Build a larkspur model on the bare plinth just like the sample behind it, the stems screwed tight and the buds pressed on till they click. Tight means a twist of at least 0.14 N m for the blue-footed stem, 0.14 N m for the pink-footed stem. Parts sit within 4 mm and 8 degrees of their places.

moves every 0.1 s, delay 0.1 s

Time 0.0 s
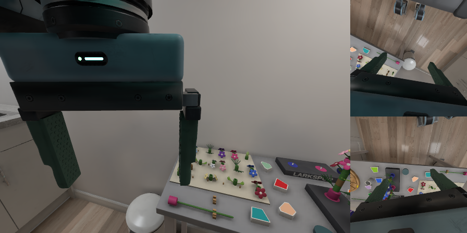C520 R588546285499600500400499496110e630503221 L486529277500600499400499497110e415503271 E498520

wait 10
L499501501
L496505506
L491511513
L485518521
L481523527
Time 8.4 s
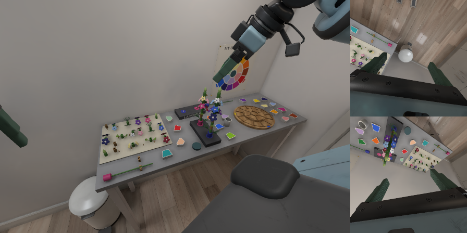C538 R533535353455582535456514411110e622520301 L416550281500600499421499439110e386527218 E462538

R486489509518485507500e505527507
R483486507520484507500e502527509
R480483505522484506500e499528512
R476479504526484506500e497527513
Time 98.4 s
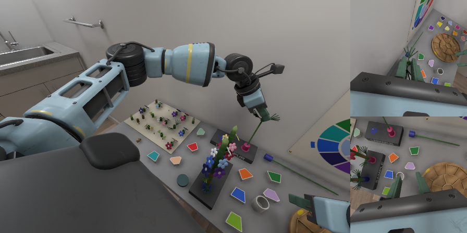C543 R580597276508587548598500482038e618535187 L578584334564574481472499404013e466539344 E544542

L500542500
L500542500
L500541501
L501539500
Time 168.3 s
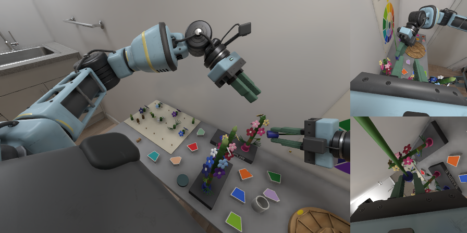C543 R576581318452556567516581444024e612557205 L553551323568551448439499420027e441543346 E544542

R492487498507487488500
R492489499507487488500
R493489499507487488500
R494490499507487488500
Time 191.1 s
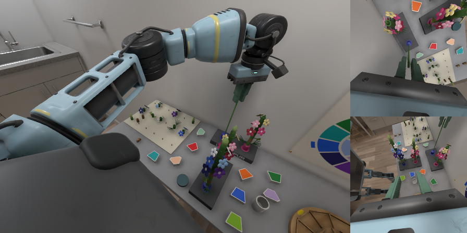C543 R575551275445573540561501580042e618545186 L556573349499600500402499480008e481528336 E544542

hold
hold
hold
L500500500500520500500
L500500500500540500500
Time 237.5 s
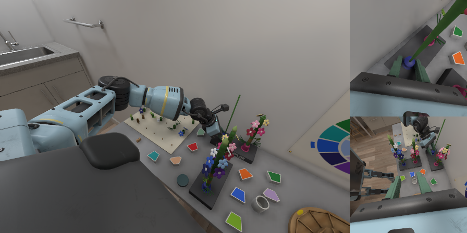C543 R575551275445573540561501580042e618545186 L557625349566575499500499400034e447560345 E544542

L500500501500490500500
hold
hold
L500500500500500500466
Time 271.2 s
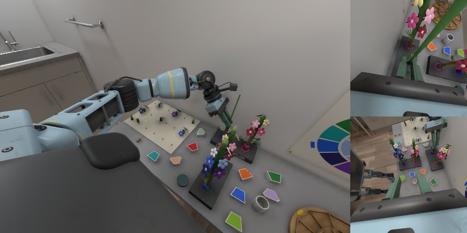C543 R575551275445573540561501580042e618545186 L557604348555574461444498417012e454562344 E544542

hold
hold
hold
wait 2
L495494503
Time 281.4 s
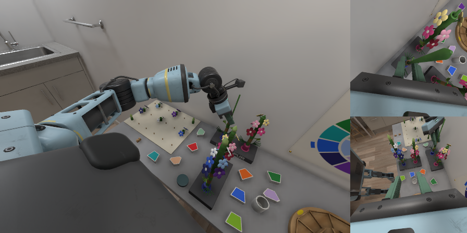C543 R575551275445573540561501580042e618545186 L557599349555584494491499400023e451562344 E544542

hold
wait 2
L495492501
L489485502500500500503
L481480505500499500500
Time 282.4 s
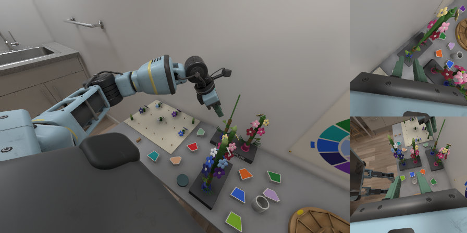C542 R575551275445573541561501580042e618545186 L540592356554584500502498400025e435558345 E544542

L452514529499486502500
L452513528499486502500
L451513529499485502500
L452513528499486502500e465491489
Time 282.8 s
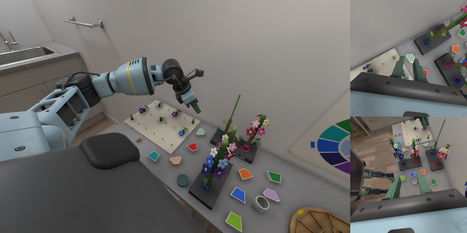C543 R575551275445573541561501580042e618545186 L522597367550586509521498402025e422557342 E544542

L452514528499486503500e469490489
L452513528499486503500
L451514528499485502500
L451513528499485502500
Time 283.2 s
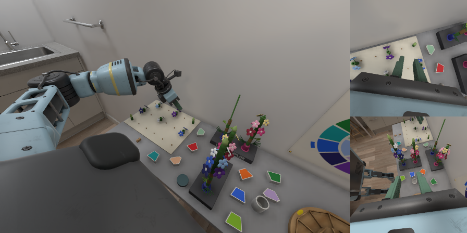C543 R575551275445573540561501580042e618545186 L498604380544588519544497410025e405553336 E544542

L451514528499486503500
L451514528499486503500
L451513528499485502500
L451513527499485502500
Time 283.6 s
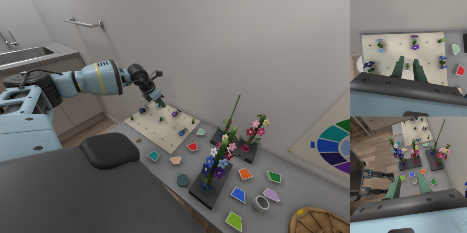C543 R575551275445573541561501580042e618545186 L476610392535590526563498422025e397550331 E544542

L452513527499486502500
L456512525500487502500
L461510522500489502500
L471508516500492502500
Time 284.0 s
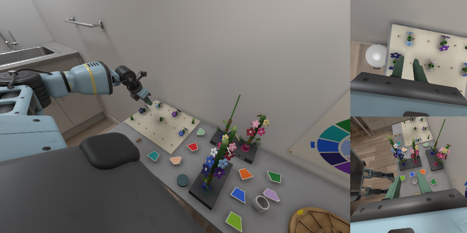C543 R575551275445573541561501580042e618545186 L459614402528591531576499434025e394549329 E544542

L482505510500495501500
L491502505500497501500
hold
hold
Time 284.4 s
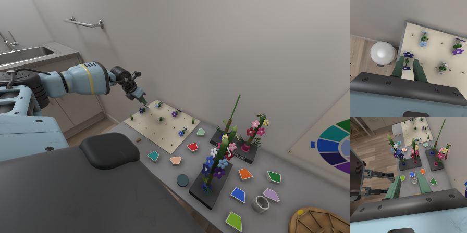C543 R575551275445573540561501580042e618545186 L452616406524591533580500440025e393548328 E544542

L501500500
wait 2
L500509500
L501517500500499500500
L501520500
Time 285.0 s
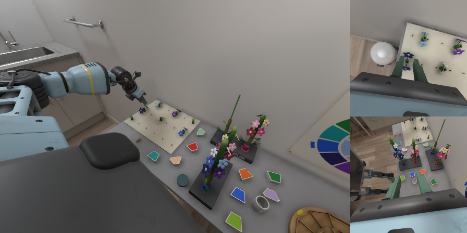C542 R575551275445573541561501580042e618545186 L452619406524591533580500440025e394550329 E544542

L500519500
L499516499
L500513499
L500508500
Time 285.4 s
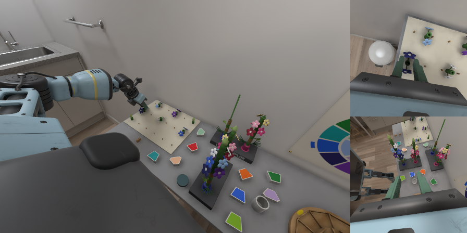C543 R575551275445573540561501580042e618545186 L452626406524591533580500440025e395551329 E544542

hold
hold
hold
hold
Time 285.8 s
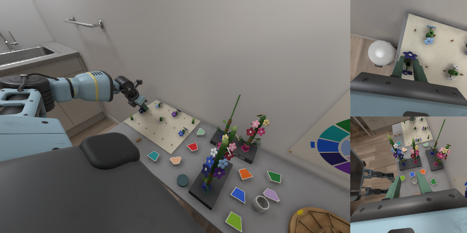C543 R575551275445573540561501580042e618545186 L452628406524591533580500440025e395552330 E544542

L500500500500500500475
hold
hold
hold
hold
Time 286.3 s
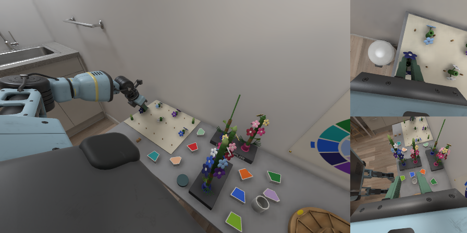C543 R575551275445573540561501580042e618545186 L452628406524591533580500440013e395552329 E544542

hold
L500489500
L501477499
L505468497500499500500
L512465493500497500500
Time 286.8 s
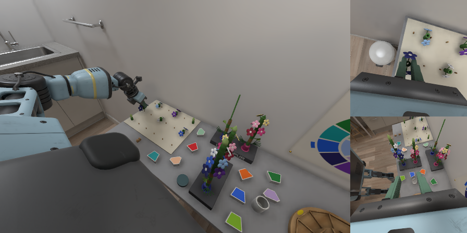C543 R575551275445573540561501580042e618545186 L453619405524591533581500441013e394549329 E544542

L524467486500494500500
L534472479499492500500
L540474476499491500500
L541474475500491500500e513502510
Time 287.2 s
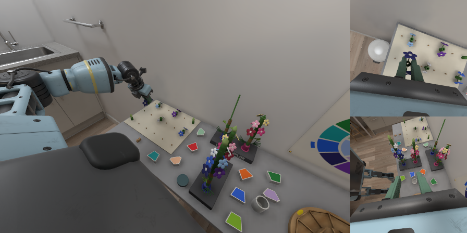C543 R575551275445573540561501580042e618545186 L466606397520591535587500450013e395549330 E544542

L541474475500490500500
L541474475500490500500
L541475474500491500500
L540475474500491500500
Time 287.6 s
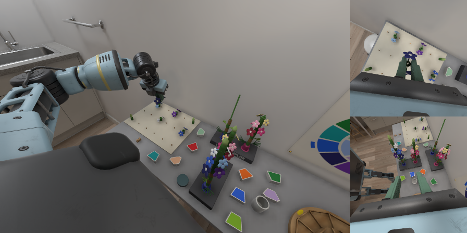C543 R575551275445573540561501580042e618545186 L482596388515591538592501462013e402550334 E544542

L541474474500490500500
L541474475500490500500e543500517
L541474475499490500500e545498515
L540475474499490500500e549496513
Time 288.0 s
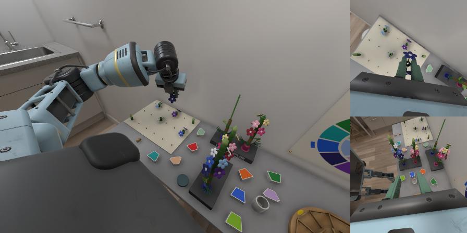C543 R575551275445573540561501580042e618545186 L502583375509591540597500478013e423552343 E544542

L540475474500491500500e551493510
L541475474500491501500e551483507
L541474474500490500500e548471504
L540474474500490500500e547462499
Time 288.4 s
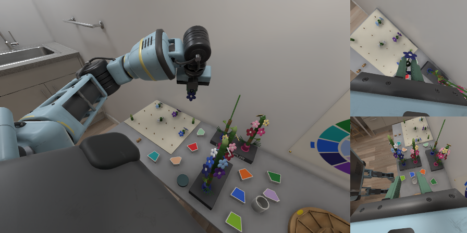C542 R575551275445573540561501580042e618545186 L518574366503591541600501490013e439548346 E544542

L540474474500491500500e547460494
L540473475500491500500e545459490
Re500502501 L536479477500492500500e540463486
L531479480500493499500e534465484
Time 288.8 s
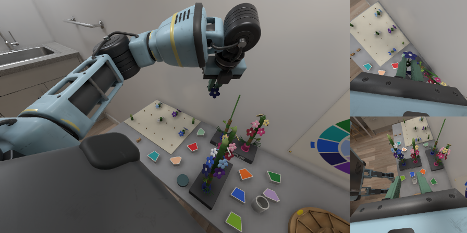C543 R575551275445573540561501580042e618545186 L537562354496591542600501506013e464527342 E544542

L522485485500494499500e524473486
L515490490500496500500e515481489
L507495496e508490494
L502499499e502497498
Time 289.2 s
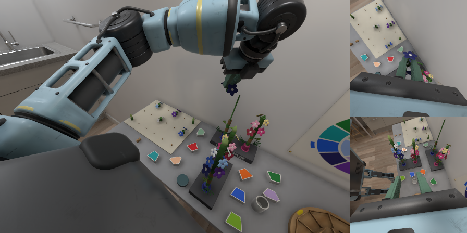C542 R575551275445573541561501580042e618545186 L544557349494591542599501512013e471519338 E544542

hold
hold
L510501502e508494495
L521503504e517491490
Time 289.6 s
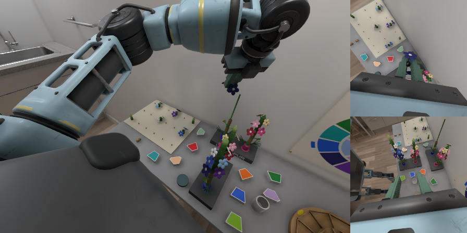C543 R575551275445573540561501580042e618545186 L545557349494591541599501512013e473517337 E544542

L527504505500501500500
L526506505
L518508504
L509511502
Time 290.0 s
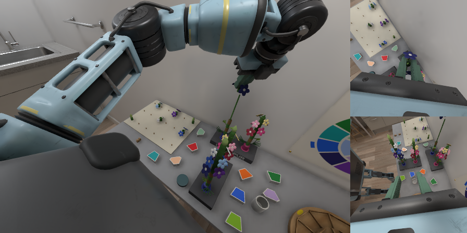C543 R575551275445573540561501580042e618545186 L555560351494591541599502511013e482517333 E544542

L502513501
L500517500
L500525500
L500533500
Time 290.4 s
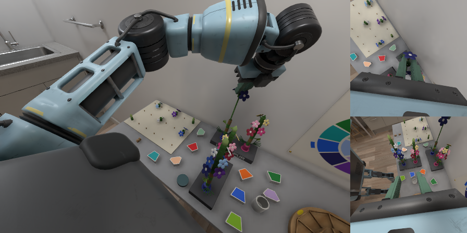C543 R575551275445573541561501580042e618545186 L556567351494591541599501511013e482521334 E544542

L500539500
L500541500
L500539500
L500534500
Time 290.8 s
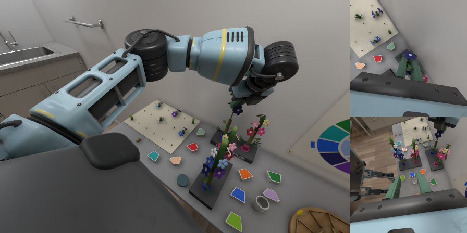C543 R575551275445573540561501580042e618545186 L556584351494591541599501511013e482529336 E544542

L500525500
L500516500
L500507500
hold
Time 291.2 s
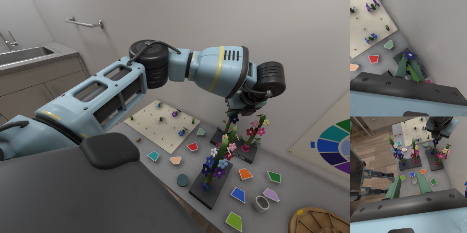C543 R575551275445573540561501580042e618545186 L556592351494591541599501511013e482533337 E544542

hold
L500500500500500500526
hold
hold
hold
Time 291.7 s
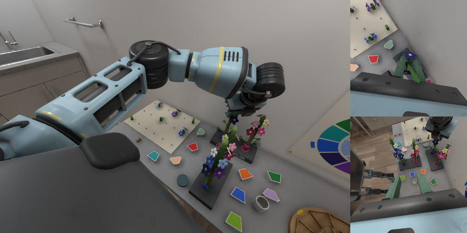C543 R575551275445573540561501580042e618545186 L556592351494591541599501511027e482533337 E544542

hold
hold
L500492496
L501484492e502488497
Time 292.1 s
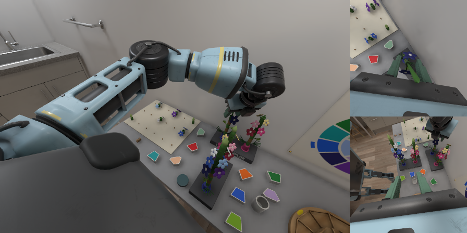C543 R575551275445573540561501580042e618545186 L556592351494591541599501511039e482533337 E544542

L502475489
L501470486500501500486
L494469486500502500500
L485471489500504500500
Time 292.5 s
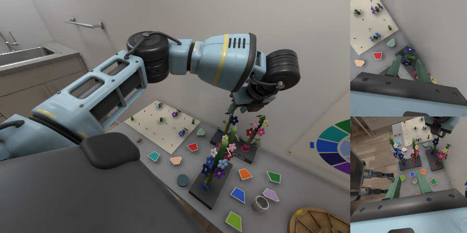C542 R575552276445573540561501580042e618546186 L555580346495591542600501510026e482526336 E544542

L472492500499508500500
L461514511498511500500
L457524517498511500500
L457525517499511501500
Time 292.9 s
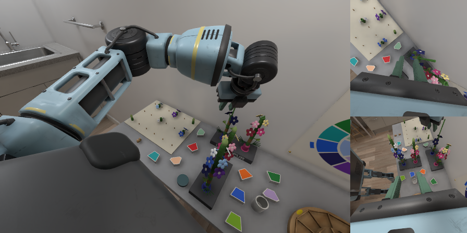C543 R575552276445573540561501580042e618546186 L541582348501592540600500495025e464528342 E544542

L458525516499512501500
L459525518499512500500e448512507
L461525523499512500500
L465525528498512501500
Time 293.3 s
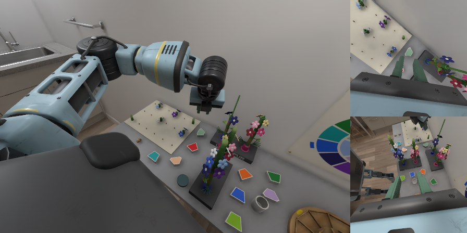C542 R575552276445573541561501580042e618546186 L523592357508592538597501477025e442534346 E544542

L471525534498512501500
L476524539499512500500
L479523541499512500500
L481522542499512500500
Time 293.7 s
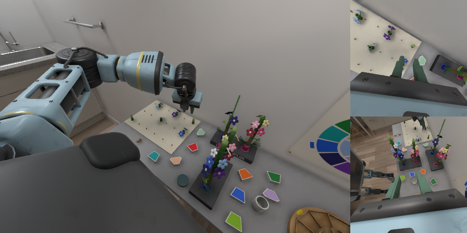C543 R575552276445573541561501580042e618546186 L513602370513593534593501462025e430539345 E544542

L482522543500512500500
L483522543500511500500e493507499
L484520538499510501500e499503500
L486516532500509501500e500506500
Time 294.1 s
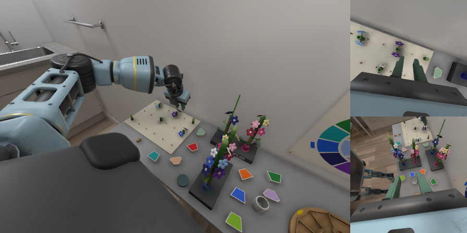C543 R575551275445573540561501580042e618545186 L504612390518594529584500445025e424543344 E544542

L491511523500507500500e501504500
L493509515500504500500e500505500
L497503508500502500500e500503500
Le500501500
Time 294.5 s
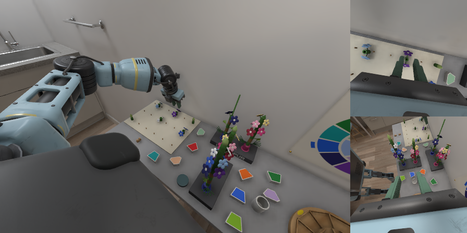C543 R575551275445573540561501580042e618545186 L500616397520594527579500439025e425545344 E544542

hold
hold
hold
hold
L500509500
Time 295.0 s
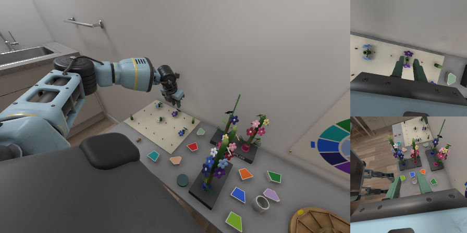C543 R575551275445573540561501580042e618545186 L500616397521594527579500439025e425545344 E544542

L501518500
L500521500
L500519500
L500516500
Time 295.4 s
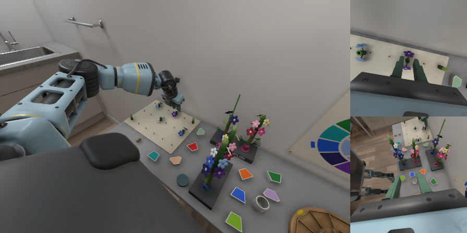C543 R575551275445573540561501580042e618545186 L501623397520594527579500439025e426547344 E544542

L500513500
L500507500
hold
hold
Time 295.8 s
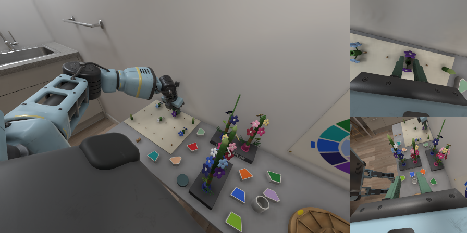C543 R575551275445573540561501580042e618545186 L501627397520594527580500439025e427549344 E544542

L500500500500500500475
hold
hold
hold
hold
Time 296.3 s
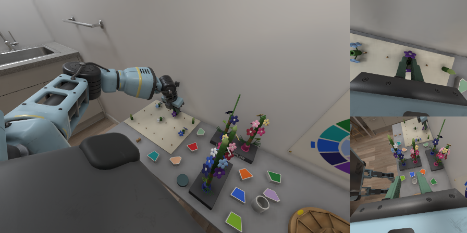C543 R575551275445573540561501580042e618545186 L501627397520594527580500439013e427549344 E544542

hold
L500490500
L501478500
L503468497500501500500
L507465494500503500500e496485499
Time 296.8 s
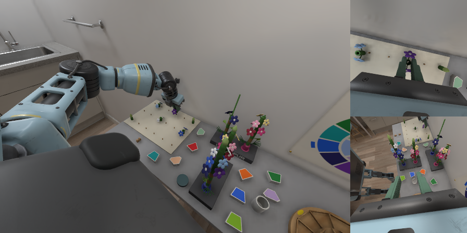C543 R575551275445573540561501580042e618545186 L501619397521594527579500439013e426546344 E544542

L515463486500507500500
L523463479500510500500
L528463475500512500500
L529462473500513500500
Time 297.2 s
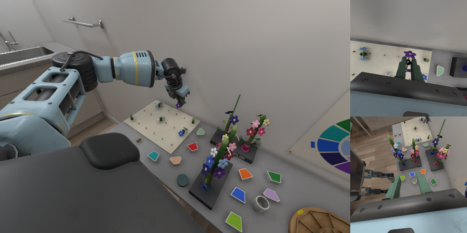C543 R575551275445573540561501580042e618545186 L510603389525594525570500429013e427540344 E544542

L529463473500513500500
L530463473500513500500
Re500501500 L529463473499513500500e518483501
L529463473499514500500e518482500
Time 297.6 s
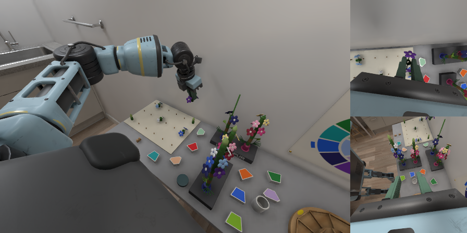C543 R575551275445573541561501580042e618545186 L523586377529594519555500416013e433534345 E544542

L529463473500514500500e521484500
L529464473500513500500e523483499
L529463473500513500500
L528464474500513500500
